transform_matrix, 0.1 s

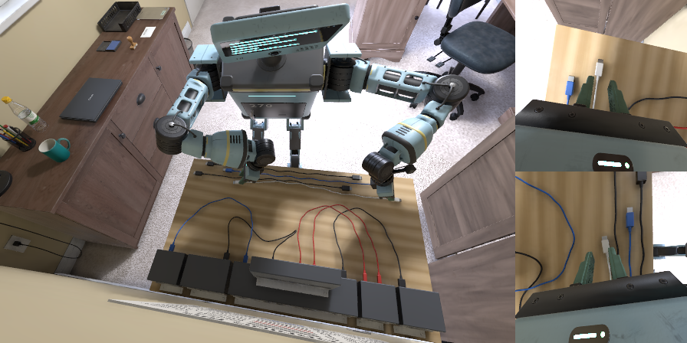R 385 -118 60, 5 -50 -86, -99 -10 0, 27. L 427 457 60, 5 50 -86, 99 -12 0, 27. Base. Camera 849 62 932, -49 -12 -86, -9 99 -8
right matrix: 0.087 -0.995 0.050 0.385 -0.859 -0.100 -0.502 -0.118 0.504 0.000 -0.863 0.060; gripper: 0.027
left matrix: 0.101 0.993 0.055 0.427 0.858 -0.115 0.500 0.457 0.503 -0.003 -0.864 0.060; gripper: 0.027
base: 0.000 0.000 0.000

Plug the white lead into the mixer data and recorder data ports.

right matrix: 0.049 -0.998 0.029 0.377 -0.862 -0.057 -0.504 -0.118 0.504 0.000 -0.863 0.056
left matrix: 0.073 0.997 0.036 0.420 0.860 -0.081 0.504 0.465 0.505 -0.006 -0.863 0.057
